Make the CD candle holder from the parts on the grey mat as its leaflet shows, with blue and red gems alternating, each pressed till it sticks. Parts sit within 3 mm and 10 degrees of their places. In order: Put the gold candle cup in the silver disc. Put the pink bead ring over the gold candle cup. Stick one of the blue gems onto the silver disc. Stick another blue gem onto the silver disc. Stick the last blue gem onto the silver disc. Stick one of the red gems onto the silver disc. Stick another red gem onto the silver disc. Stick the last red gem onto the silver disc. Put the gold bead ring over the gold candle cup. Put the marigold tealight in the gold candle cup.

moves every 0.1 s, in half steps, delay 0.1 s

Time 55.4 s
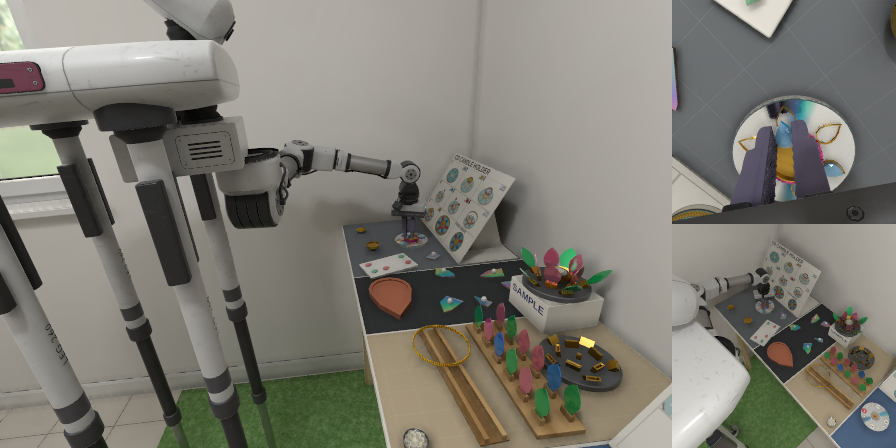C522 R556631515500600500410500544014e468551506

hold
R500498500500500500500
hold
R500504500
R499512498
R497520500
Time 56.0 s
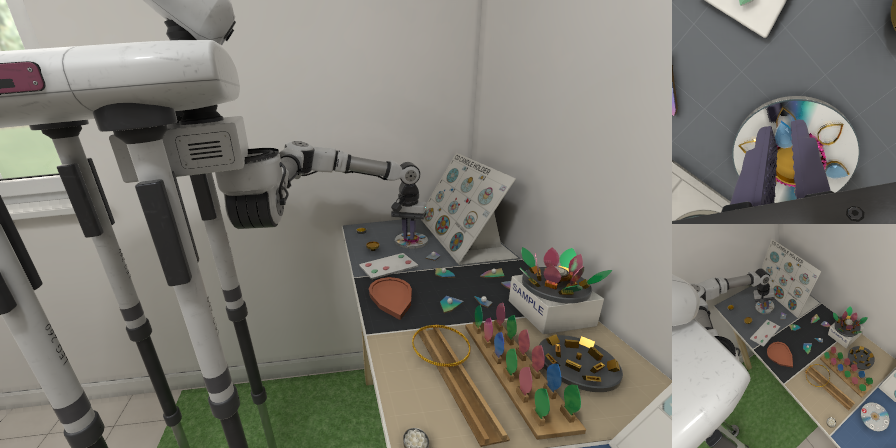C522 R556632515501600500410501544014e468552506

R498524501
R498522501500498500500
R500516500
R500508500
hold
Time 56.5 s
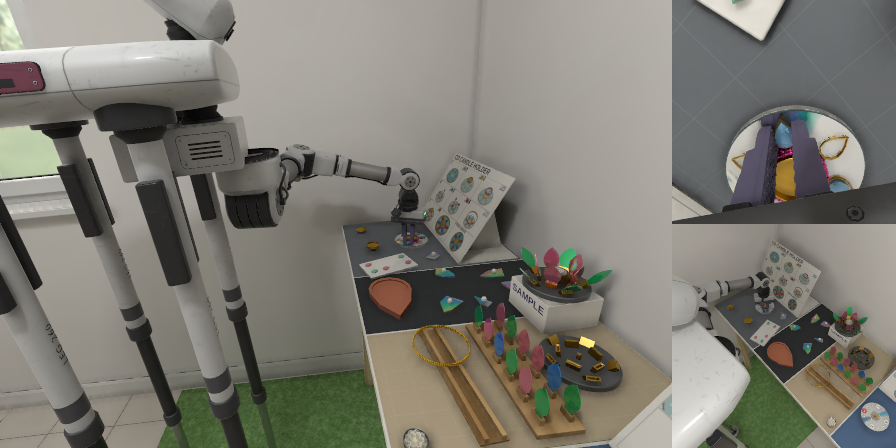C522 R556637515501600500410501543014e469554506

hold
R500502500500500500510
R500502500500500500509
hold
hold
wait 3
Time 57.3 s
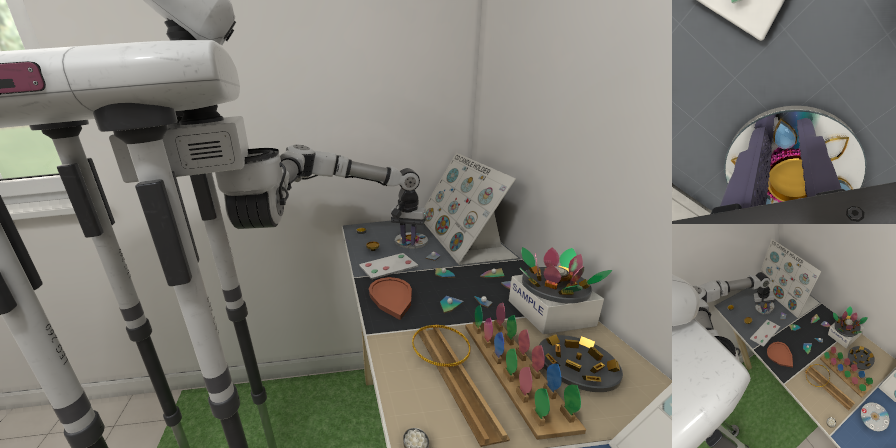C522 R556637515501600500410501543023e469554506

hold
R500496500
R500490500500500503489
R500486500
R500488500
R500492503
hold
